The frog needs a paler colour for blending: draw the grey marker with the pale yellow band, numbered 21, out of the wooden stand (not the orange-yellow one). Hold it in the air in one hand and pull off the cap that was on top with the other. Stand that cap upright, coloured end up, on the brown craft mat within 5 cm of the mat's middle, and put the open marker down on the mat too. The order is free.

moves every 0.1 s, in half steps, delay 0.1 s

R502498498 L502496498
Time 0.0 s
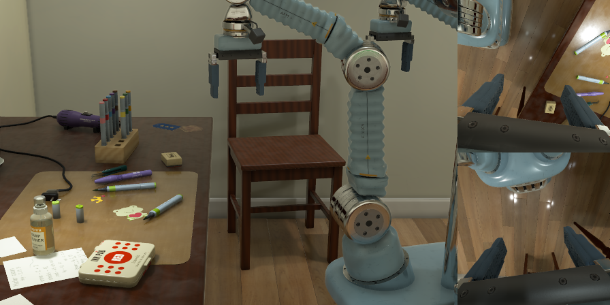C518 R605582684500600500404500473094e663565648 L507582615500600500404500473094e575563610

hold
Le499500480
Le497502467
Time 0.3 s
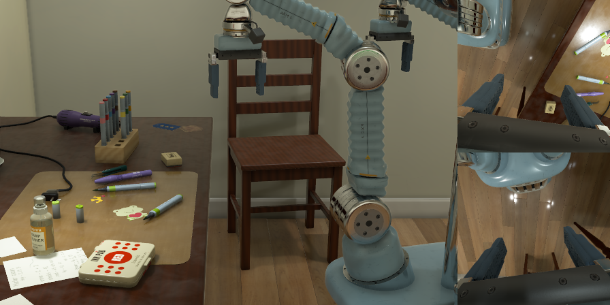C518 R605582684500600500404500473094e663565648 L507582615500600500404500473094e575563610

Le495502467
Le495504471
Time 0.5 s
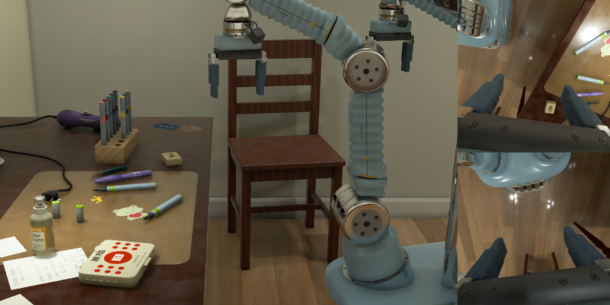C518 R605582684500600500404500473094e663565648 L507582615500600500404500473094e575564607

R502496498500500500460 L500498502502498502460
R502496498500500500460 L492498509502496502460e494502489
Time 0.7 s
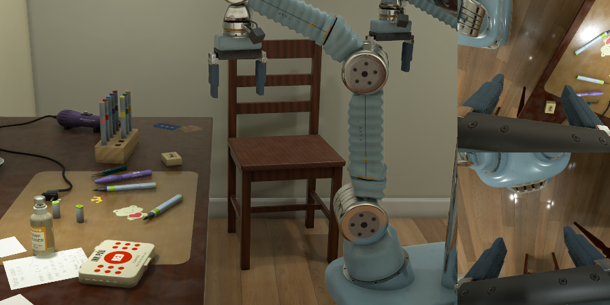C518 R605582684500600500404500473094e663565648 L507582615500600500404500473094e574564604

R502498500500500500460 L484498522505490505460e488502496
R502498500500500500468 L469500537509482510460e487502504
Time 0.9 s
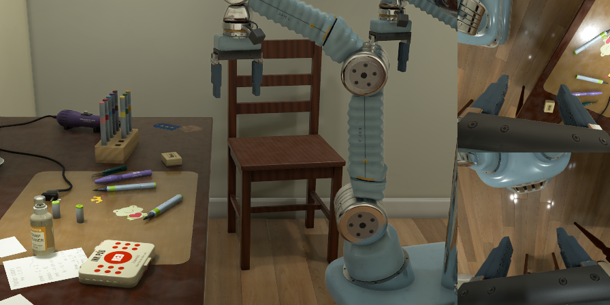C518 R605582684500600500404500473066e663565649 L506582616499600500404499472073e574564602

L458500548512474514464
L448500556513472516500
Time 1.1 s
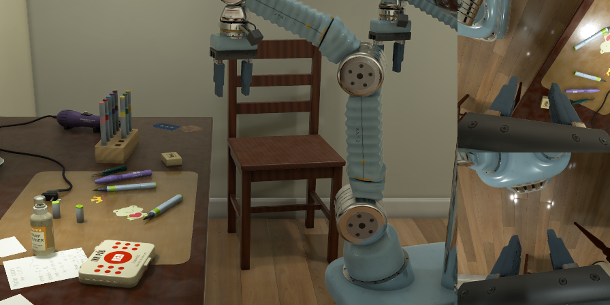C518 R605582684500600500404500473037e662565649 L502582620496600503406497466044e572564603

L445500562515470519500
L443500561517468519500
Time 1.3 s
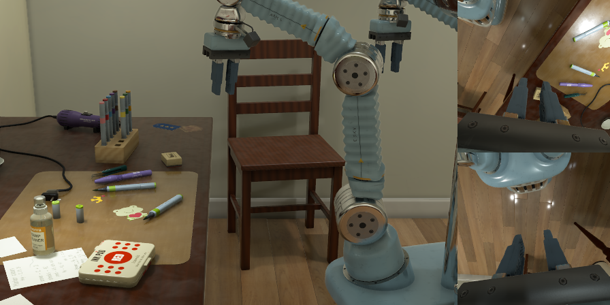C518 R605582684500600500404500473034e662565649 L497583626489599507410493456023e570564604

L443500561517468519500
R500498498502498502500 L443500561517468519500
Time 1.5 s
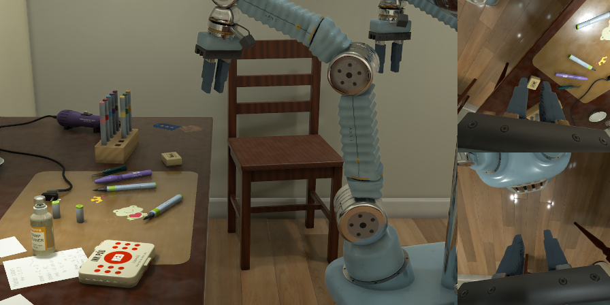C518 R604582684500600500404500473034e662565649 L491583632482598511417491446023e568564605

R492498497503496505500 L445500560515470519500
R481500493505492509500 L443498559515468519500
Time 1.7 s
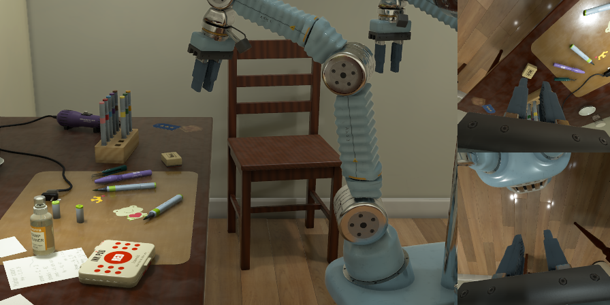C518 R604582684500600500404500472034e663565648 L484583639474596514424489436023e566565606

R465504490508486513500 L441498559517468519500
R451508488511478520500 L443498561517468521500
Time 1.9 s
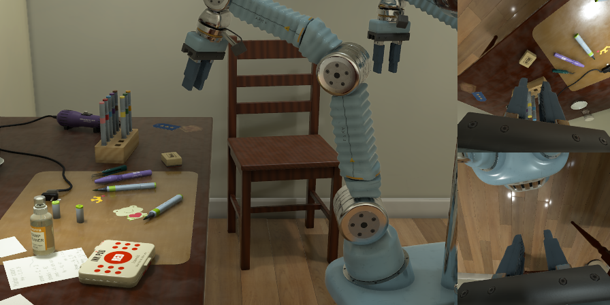C518 R602582684497600502405497470034e663565648 L478584645467593515433488427023e563565607

R440510484512474522500 L443498559515470521500
R436508483514474525500 L443498559515470519500
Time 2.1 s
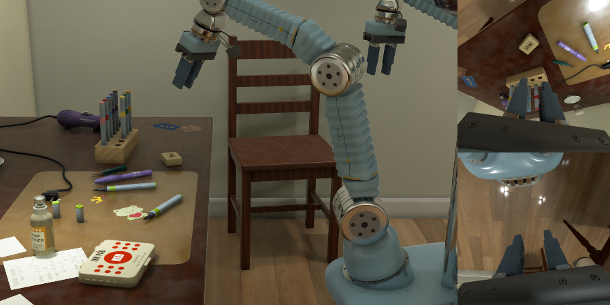C518 R597583683490599505408493462034e664565647 L472584652458590516443488419023e560565608

R436508483514474525500 L442498557517468519500
R436508483514474525500 L444498558515468519500
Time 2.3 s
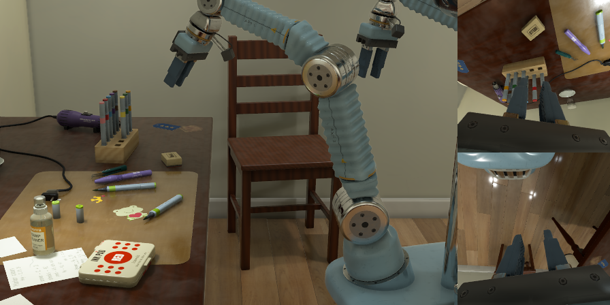C518 R590585681481598509413487453034e665564646 L465584658451586516453489412023e555567609

R434508483514472527500 L442498557515470519500
R436506483514472527500 L437502552515472519500
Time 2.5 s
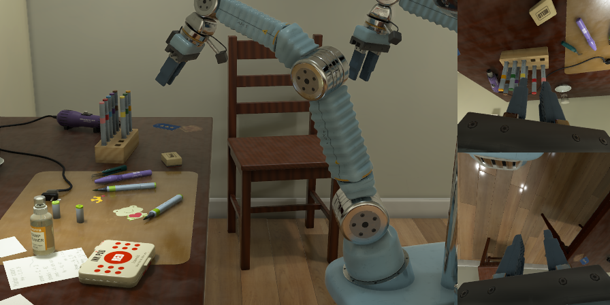C518 R583586679472595511419482444034e666564645 L459584664444582514465492407023e549568610

R438506482512474524500 L433502548513474518500
R442506482512476522500 L432506541512478514500
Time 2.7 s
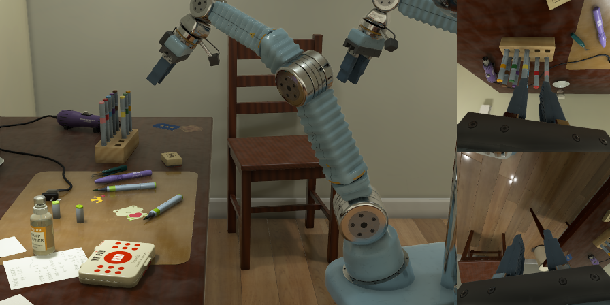C518 R576587678462592512427478435034e668564645 L453585670438577512475495403023e541572611

R450504485511480520500 L440508533508484512500
R467500488508486515500 L458504519505490509500
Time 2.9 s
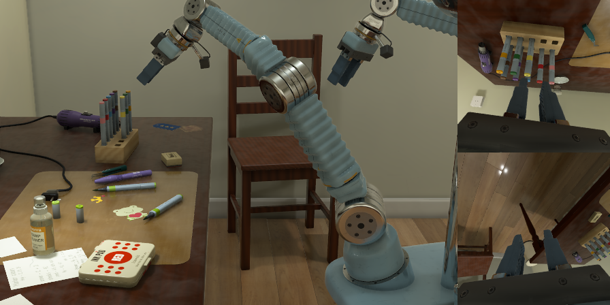C518 R569588676454588513435476428034e668564645 L445586674433574510484498401023e533576615

R483498493505492509500 L476498510503494507500
R495498495 L489496504
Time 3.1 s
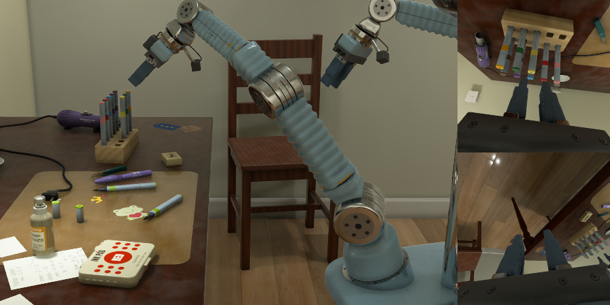C518 R565588675448584512440474424034e668564645 L440587677431572508488499401023e529580618

hold
hold
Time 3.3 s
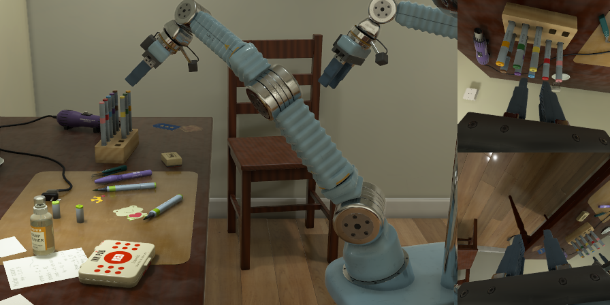C518 R564588674447584512442474423034e668564645 L438587678430571508489500401023e527580619

hold
R502498500
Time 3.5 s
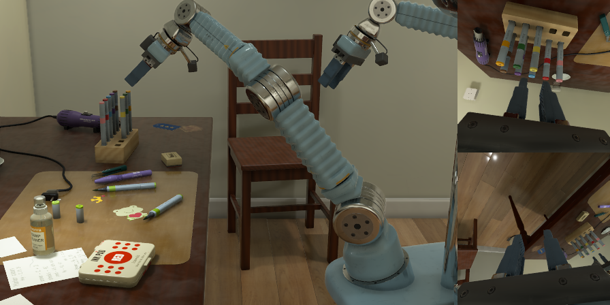C518 R564589674447584512442474423034e668564645 L438587678430571508489500401023e527581619

hold
R504496499 L505494497
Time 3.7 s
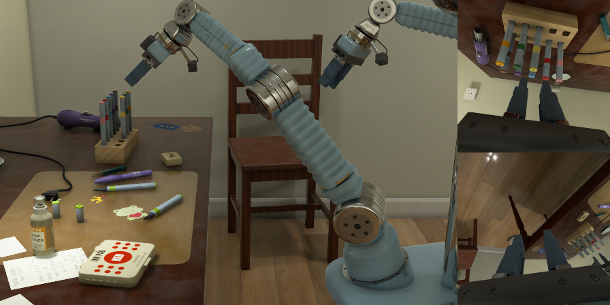C518 R564589674446584512442474423034e668564645 L438587678430571508489500401023e527580619

L507492497
hold
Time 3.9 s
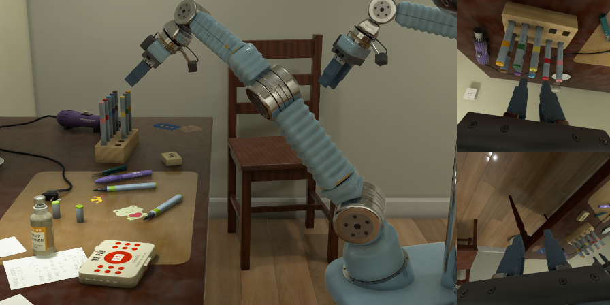C518 R564589674447584512442474423034e668564645 L438587678430571508489500401023e528580619

hold
L500498498
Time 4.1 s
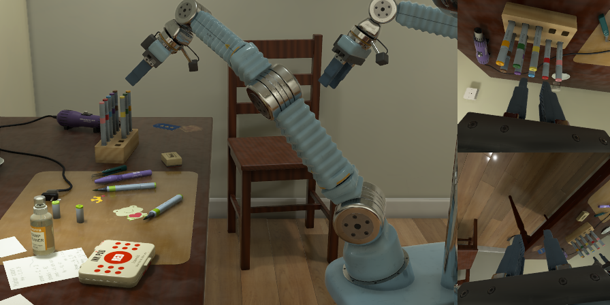C518 R564588674447584512442474423034e669564645 L439587677430571508489500401023e528580619

L498502500
L494510501
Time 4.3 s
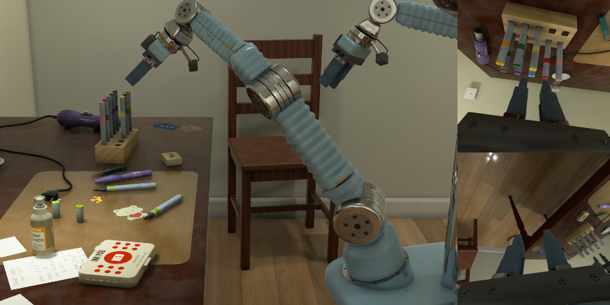C518 R564588674447584512442474423034e669564645 L439587677430571508489500401023e528580619

L485522504
L479532505e480516499
